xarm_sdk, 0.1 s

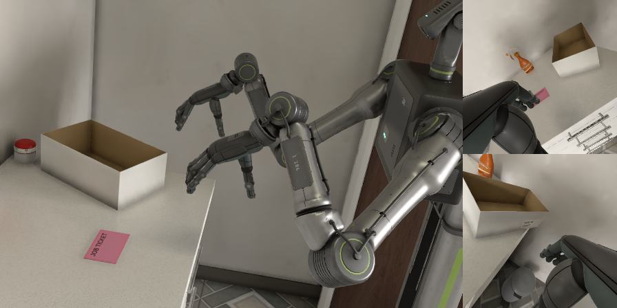R 703 -90 123, 0 0 -100, 100 0 0, 114, tips 18 -13 147, 25 124 148, 5 125 149, -15 125 145, -33 123 122. L 589 395 184, 0 0 -100, -100 0 0, 114, tips 18 13 147, 25 -124 148, 5 -124 149, -15 -125 145, -33 -123 122. Camera 545 1534 783, 3 -91 -41, -99 -9 14
right.set_servo_cartesian([703.3, -89.7, 122.5, -179.9, 0.1, 90.0])
right.set_gripper_position(850)
right.move_thumb(17.7, -12.6, 147.0)
right.move_index(25.1, 124.1, 148.4)
right.move_middle(4.7, 124.6, 149.1)
right.move_ring(-14.9, 125.1, 144.7)
right.move_little(-33.4, 122.9, 122.4)
left.set_servo_cartesian([588.6, 395.2, 184.2, 179.9, -0.1, -90.0])
left.set_gripper_position(850)
left.move_thumb(17.9, 12.6, 147.0)
left.move_index(25.1, -124.1, 148.4)
left.move_middle(4.8, -124.5, 149.1)
left.move_ring(-14.9, -125.3, 144.7)
left.move_little(-33.4, -123.0, 122.4)

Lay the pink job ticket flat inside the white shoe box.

right.set_servo_cartesian([703.1, -89.6, 97.5, -179.9, 0.0, 90.0])
left.set_servo_cartesian([589.0, 395.2, 159.8, 179.9, -0.1, -90.0])
